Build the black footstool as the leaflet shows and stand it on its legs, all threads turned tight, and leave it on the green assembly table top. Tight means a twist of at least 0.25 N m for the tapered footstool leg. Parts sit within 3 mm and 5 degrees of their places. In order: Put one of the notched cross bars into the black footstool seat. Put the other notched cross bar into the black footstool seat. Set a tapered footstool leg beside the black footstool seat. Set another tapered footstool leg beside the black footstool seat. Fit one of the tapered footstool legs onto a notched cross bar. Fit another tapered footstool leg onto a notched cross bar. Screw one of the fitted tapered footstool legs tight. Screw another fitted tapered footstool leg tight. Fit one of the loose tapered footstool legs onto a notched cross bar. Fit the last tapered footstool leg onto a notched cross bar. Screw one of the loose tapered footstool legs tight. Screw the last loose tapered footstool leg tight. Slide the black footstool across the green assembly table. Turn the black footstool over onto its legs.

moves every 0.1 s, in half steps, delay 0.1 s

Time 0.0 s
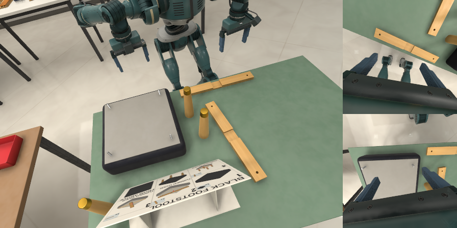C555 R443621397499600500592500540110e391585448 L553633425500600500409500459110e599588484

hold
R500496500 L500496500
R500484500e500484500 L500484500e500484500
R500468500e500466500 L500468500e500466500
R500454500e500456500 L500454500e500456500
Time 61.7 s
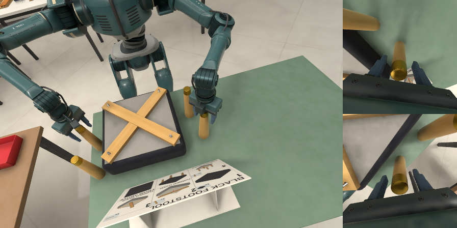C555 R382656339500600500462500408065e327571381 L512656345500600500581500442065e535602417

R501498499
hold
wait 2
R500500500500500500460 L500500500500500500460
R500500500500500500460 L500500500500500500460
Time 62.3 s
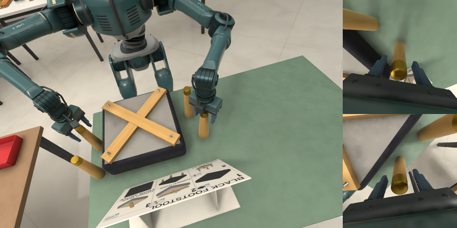C555 R382656338500600500461500408065e327571381 L513656345500600500581500442060e535602417

R500500500500500500460 L500500500500500500460
R500500500500500500460 L500500500500500500460
R500500500500500500460 L500500500500500500460
R500500500500500500462 L500500500500500500465
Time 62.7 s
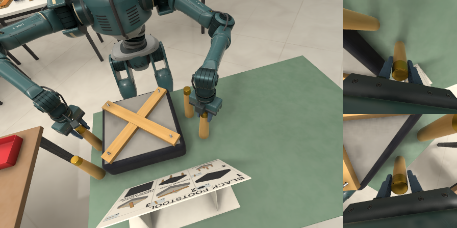C555 R382656338500600500461500408035e327571381 L512656345500600500581500442035e535602417

hold
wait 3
R500484500 L500484500
R500462500500496500500e497478506 L500464500500496500500
R500432500499482501500 L500432500500482500500
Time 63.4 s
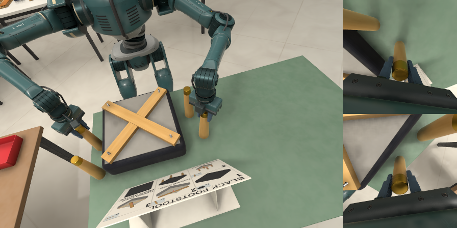C555 R382654338501600500462500408035e326569382 L513654345500600500581500442034e536600417

R499408501499462501500 L501408501500464500500
R499396501500438500500 L500396500500440500500
R500396500500420500500 L499396501500420500500
R500396500500408500500 L496400502500408500500e501442490
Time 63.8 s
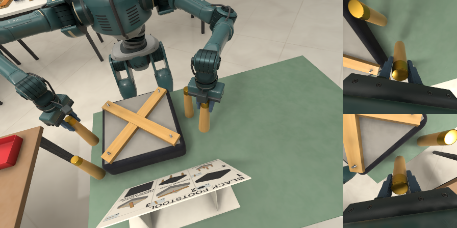C555 R382637338500600500489500401035e324563384 L513637345500600500594500466034e536595416

R500402503499400501500e499470513 L492410500501402501500e501422493
R503424514499394501500e497476511 L487430499501394501500e497432492
R508450527500392500500e493488510 L480452498500390500500e493452493
R511476535500390500500e489500509 L476474499500390500500e493468493
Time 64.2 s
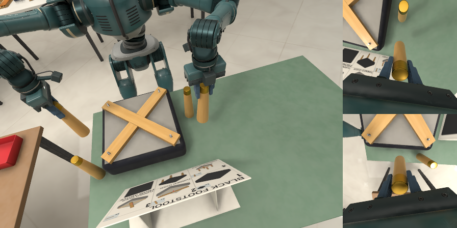C555 R382616340500600500559500419035e323558387 L511618345500600500592500538034e536581414

R512492542499388501500e487506507 L476486499501390501500e490484493
R512502548499390501500e487510507 L474494498501390501500
R514504549500392500500e487510507 L470498496500392500500
R514504549500396500500e490506507 L466500498500396500500
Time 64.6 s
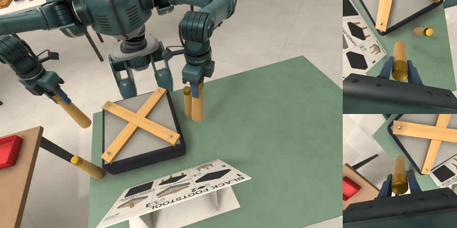C555 R384614349500600499599500490035e321558389 L506614345500600500533500594034e534577412

R514504549500400500500 L466502498501400501500
R514504549500408500500 L469504498501408501500
R512504545501418501500 L470504496500418500500
R509502534499440501500 L476502499500440500500
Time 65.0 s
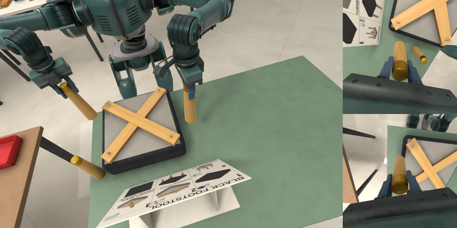C555 R387615359501600500580500560035e318561391 L498615344500600500461500592034e531577410

R506502523500464500500 L484500499500464500500
R503500511500484500500 L493500499500484500500
L497500500500494500500
R500498500500500500500
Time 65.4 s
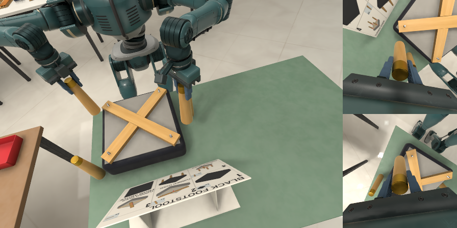C555 R389615365500600500557500582035e318562391 L495615343500600500434500575034e529578408

hold
R500498503 L499498499
R506500508e501490501 L493498493
R512500520 L484498488
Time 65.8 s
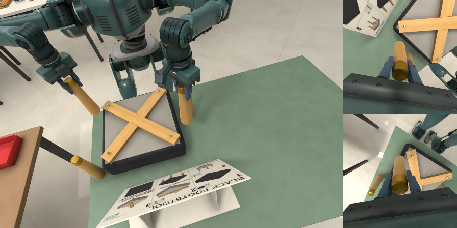C555 R389615365500600500557500582035e318562391 L494616343500600500434500575034e529578408

R523500536 L470500477
R532500547 L458502466
R532504550 L451502459
R528506546 L450502460
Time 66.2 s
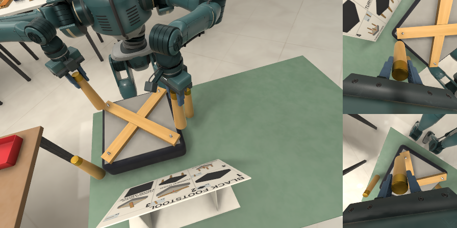C555 R394616373500600500557500582035e320559389 L487616337500600500434500575034e522577403

R519508529 L454502464
R507508510 L461504468
R501506501 L477508481
L493508493
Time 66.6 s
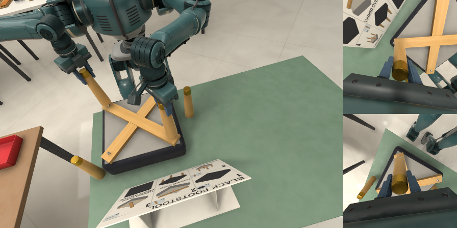C555 R398618378500600500557500582035e323559387 L477617329500600500434500575034e509576397

hold
L501500501
hold
hold
R500500500 L499500501
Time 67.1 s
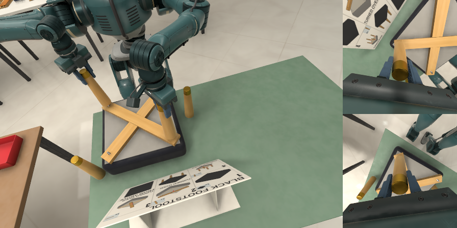C555 R398618378500600500557500582035e323559387 L478618329500600500434501575034e509576397

L497500503
R499502501 L497502503
R499502501 L499502501
R500504500 L500504500
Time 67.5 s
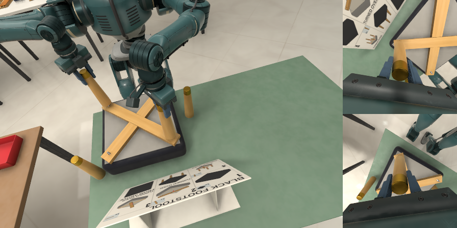C555 R397618379500600500557500582035e323559387 L477619330500600500434500575034e509577397

R500508500 L500508500
R500510500 L500510500
R500508500 L500508500
R500504500 L500504500
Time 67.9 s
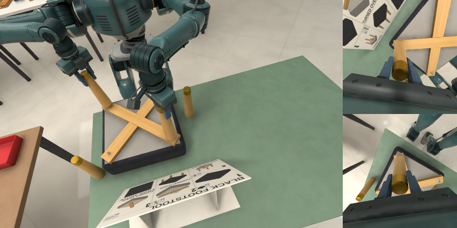C555 R397620378500600500557500582035e323560387 L477620330500600500434500575034e509577397

hold
hold
R500504500 L501504499
R501510499 L503510497
R501512499 L501512496
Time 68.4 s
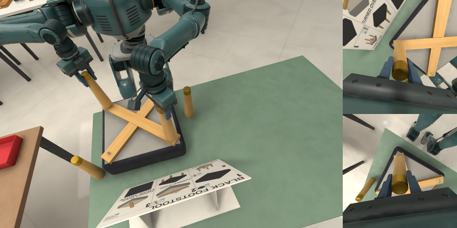C555 R398621378500600500557500582035e323560387 L477621330500600500434500575034e509578397

R501510499500508500500 L504510496500506500500
R499510501501544501500e503492500 L504510496500544500500
R499510501501584501500e504488501 L504510496499584499500
R499510501503602500500e503490503 L504510496499602499500
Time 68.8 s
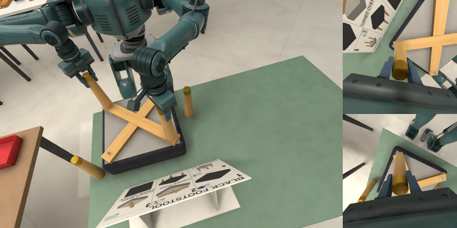C555 R398622378501600499568500574034e323560387 L477622329500600500445500583034e509578397

R499510501503606500500e501492501 L504510496499606499500
R499510501504606498500e500494503 L504510496499606499500
R499510501504606498500e500494503 L504510496499606499500
R499510501504608498500e500494503 L504510496497606500500
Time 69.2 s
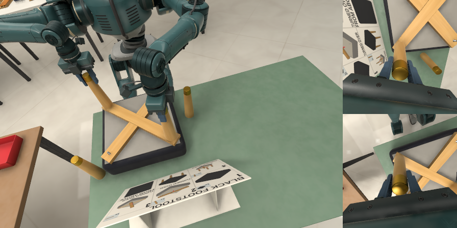C555 R398622378500600499600500505034e324557387 L477622329499600501519499598034e508578396

R499510501501606499500e499492504 L503510497497606500500
R499508501501606499500e502492504 L503510497497606500500
R500508500501606499500e500492503 L503510497497606500500
R500508500501608499500e503490503 L503510497497606500500
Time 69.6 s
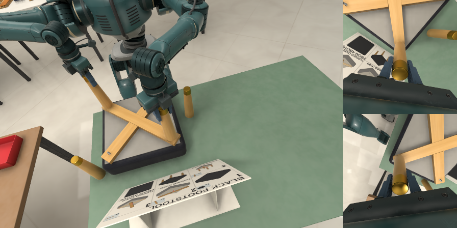C555 R398622378500600499574500432034e324554388 L477622329500600501584500555034e508578396

R500508500501608499500e502490504 L504510498499606501500
R500508500501608499500e502490504 L504510498500608500500
R500508500501606499500e503488503 L504510498500608500500
R500508500501606499500e503488503 L506510497500606500500
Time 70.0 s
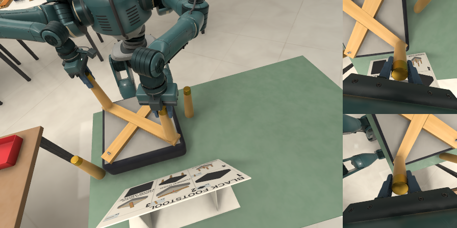C555 R398622378500600499492499400034e325551389 L477622329500600500595500468034e508577397

R500508500503606500500e503488503 L506510497500606500500
R500508500504606498500e504488504 L506510497500606500500
R500508500504608498500e503486506 L506510497499606499500
R500508500503608497500e506486506 L506510497499606499500
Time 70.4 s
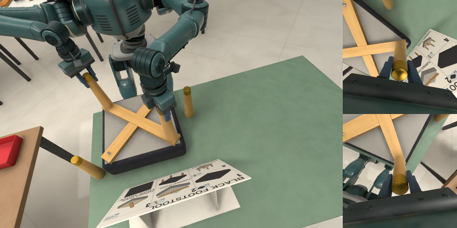C555 R398622378500600499431499428034e326548390 L477622329500600500553500415034e508577397

R500508500501608499500e506486506 L506510497499606499500
R500508500501606499500e506486506 L506510497499606499500
R500508500503606497500e502492504 L506510497499606499500
R500508500503606497500e497506497 L507510496497606500500
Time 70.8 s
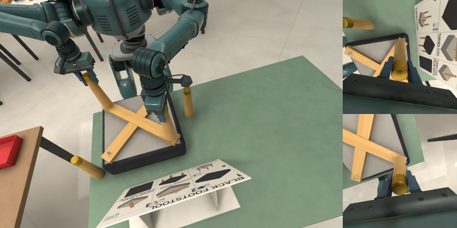C555 R398622378499600499400499510034e328544391 L477622329500600501466501406034e508577396

R500508500503608497500 L507510496497606500500
R500508500501608499500 L506510494497606500500
R500508500501606499500 L506510494497606500500
R500506500501606499500e509482508 L506508494497606500500
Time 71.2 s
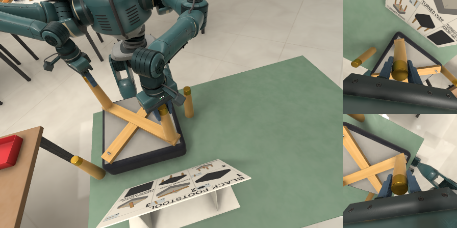C555 R398622378500600500430500572034e328543391 L477622329500600501414501450034e508576396

R500506500501600499500 L504508496497600500500
R500506500501564499500 L504508496499562501500
hold
hold
